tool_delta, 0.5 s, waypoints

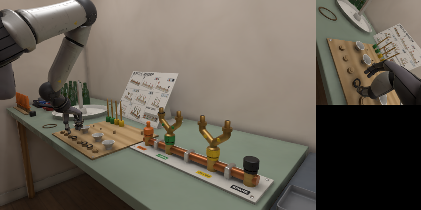R -353 272 840, 1 100 3, 39 -3 92, 34, tips 13 16 105, 20 63 105, 5 62 106, -8 33 56. Base. Camera 318, 0 20 98, 100 1 0

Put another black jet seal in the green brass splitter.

R501498529500500500499t500500500i500500500m500500500r500500499 B500500500
